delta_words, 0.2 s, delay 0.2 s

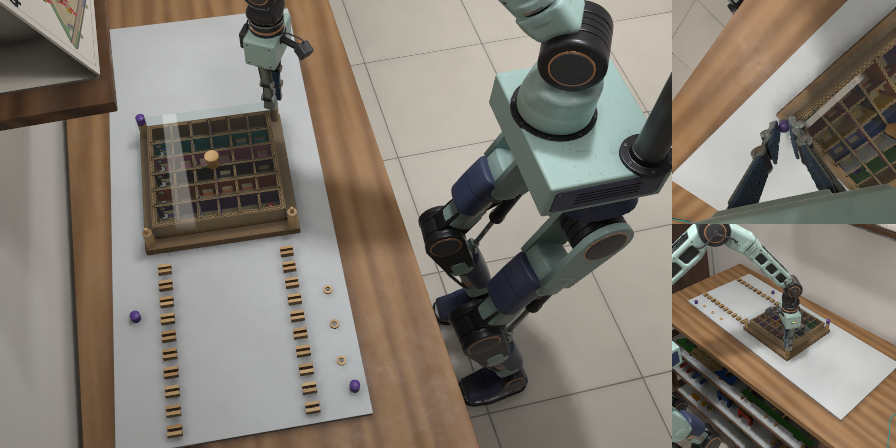R -126 1136 1058, -1 100 0, -30 0 -96, 17. Base. Camera 1231, 0 83 55, 100 0 0

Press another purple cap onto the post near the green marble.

R right 1 down 1 tipaway 0 open 13 B500500500
